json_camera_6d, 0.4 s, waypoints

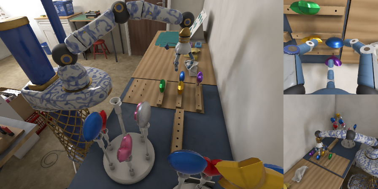R 236 -172 856, 7 76 64, 69 -50 52, 74, tips 0 -45 146, 39 23 147, -39 22 147. Base. Camera 600, -7 -76 -64
{"arm": {"position": [0.236, -0.172, 0.856], "rotation": [-0.720, -0.409, 0.561, 0.691, -0.499, 0.523], "gripper": 0.074, "thumb": [0.000, -0.045, 0.146], "index": [0.039, 0.023, 0.147], "middle": [-0.039, 0.022, 0.147]}, "base": [0.000, 0.000, 0.000]}

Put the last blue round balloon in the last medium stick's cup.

{"arm": {"position": [0.249, -0.176, 0.870], "rotation": [-0.720, -0.407, 0.562, 0.690, -0.507, 0.516], "gripper": 0.074, "thumb": [0.000, -0.045, 0.146], "index": [0.039, 0.023, 0.147], "middle": [-0.038, 0.022, 0.147]}, "base": [0.000, 0.000, 0.000]}
